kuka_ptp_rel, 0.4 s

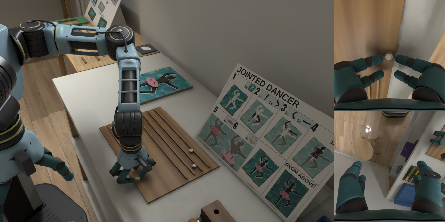R joints 122 10 -112 52 -56 98 128, 562 -92 300, 0 0 -100, 0 100 0, 112, tips 19 -66 131, 19 66 131, -19 66 131, -19 -66 131. L joints 90 43 -109 91 -90 71 -56, 506 209 5, 0 0 -100, -25 -97 0, 19, tips 19 18 109, 19 -18 109, -19 -18 109, -19 18 109. Torso joints 643. Base. Camera 918 -184 711, -47 63 -62, 80 61 2

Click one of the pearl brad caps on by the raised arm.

L: GRIP(8.1)
L: SET_thumb({thumb_x 0.0, thumb_y -6.2, thumb_z 0.0})
L: SET_index({index_x 0.0, index_y 5.4, index_z -0.2})
L: SET_middle({middle_x 0.0, middle_y 5.3, middle_z -0.1})
L: SET_ring({ring_x 0.0, ring_y -5.3, ring_z -0.1})
